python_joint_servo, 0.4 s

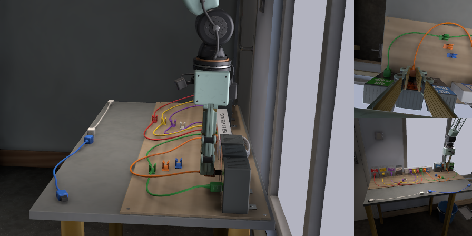R joints -4 53 97 0 30 4, 846 54 877, 0 0 -100, -1 100 0, 21. Torso joints 222. Base. Camera 820 -1160 1330, -4 96 -27, 100 5 3
arm.servo_j([-0.067, 0.929, 1.698, -0.005, 0.517, 0.064])
arm.gripper.move(0.021)
torso.move(0.222)
base.move(0.000, 0.000, 0.000)

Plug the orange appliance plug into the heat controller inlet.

arm.servo_j([-0.066, 0.934, 1.685, 0.003, 0.504, 0.056])
arm.gripper.move(0.000)
